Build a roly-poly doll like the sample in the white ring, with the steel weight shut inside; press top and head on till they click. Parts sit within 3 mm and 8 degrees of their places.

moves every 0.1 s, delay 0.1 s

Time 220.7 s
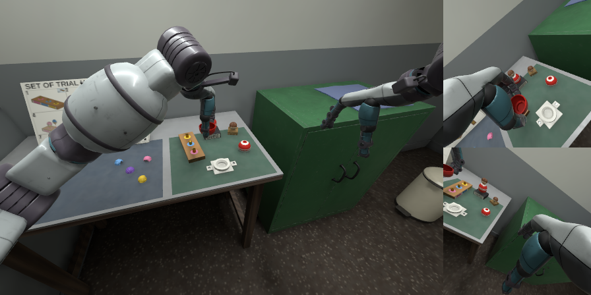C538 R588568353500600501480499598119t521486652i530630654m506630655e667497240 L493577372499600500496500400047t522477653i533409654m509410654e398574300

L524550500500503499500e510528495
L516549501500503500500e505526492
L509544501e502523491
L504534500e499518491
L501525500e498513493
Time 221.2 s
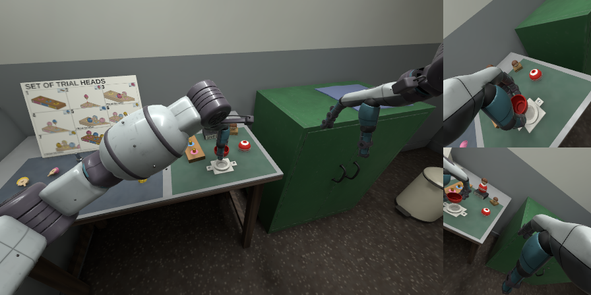C538 R588568353500600501480499598119t521486652i530630654m506630655e667497240 L501600372499600500492500400047t522477653i533409654m509410654e402586297

L501514500
L500507500
hold
hold
hold
hold
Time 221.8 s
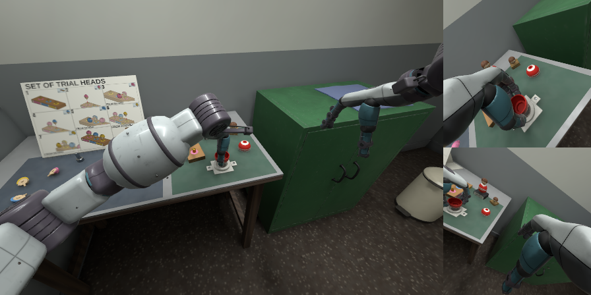C538 R588568353500600501480499598119t521486652i530630654m506630655e667497240 L501604372500600500492500400047t522477653i533409654m509410654e401588296

hold
L500504499
L499508498
L499510498
L500509499
L500507500
L500505500
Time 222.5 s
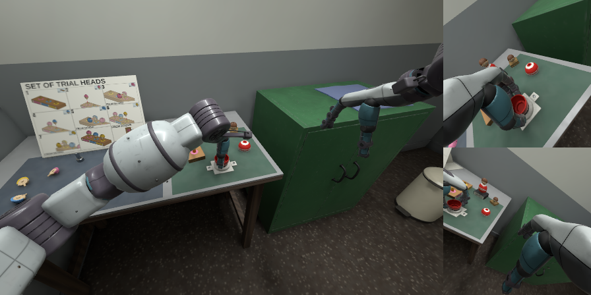C538 R588568353500600501480499598119t521486652i530630654m506630655e667497240 L501608372500600500492500400047t522477653i533409654m509410654e401590294

hold
L500501500
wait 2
Lt501495500i500502500m500502500
Lt500501500i500501500m500501500
Li500499500m500499500
hold
Lt500500499i500498500m500498500
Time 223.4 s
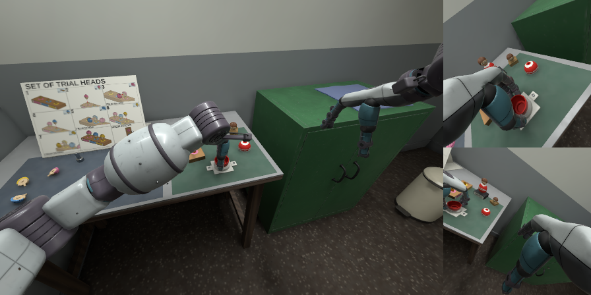C538 R588568353500600501480499598119t521486652i530630654m506630655e667497240 L501609372500600500492500400050t522479654i534408655m509409655e401590294

Lt500501500
Lt500504500i500495500m500495500
Lm500495500
Lt500502500i500497500
hold
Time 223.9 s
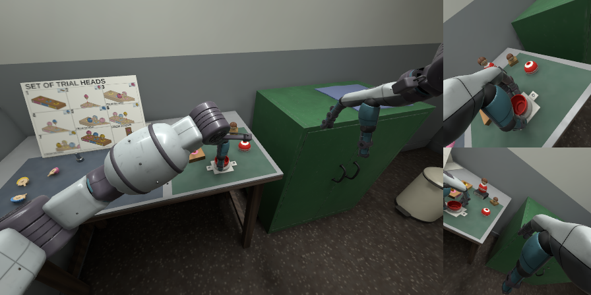C538 R588568353500600501480499598119t521486652i530630654m506630655e667497240 L501609372500600500492500400059t522482653i534403654m509403655e401590294

L500495500
L500485500
L499471500
L497459500e501477511
L492450500e497471512
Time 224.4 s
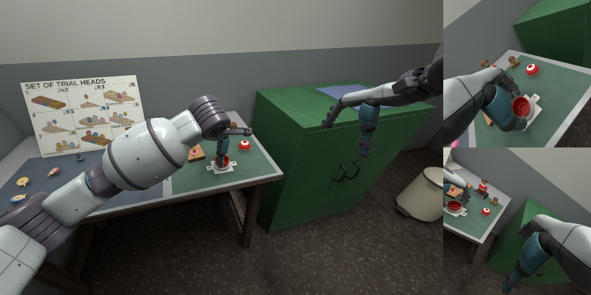C538 R588568353500600501480499598119t521486652i530630654m506630655e667497240 L501601372500600500492500400059t522482653i534403654m509403655e401585296

L486447500e494471510
L477451501499501500500e488474504
L468454502
L460461502500501500500
L454470502500502500500
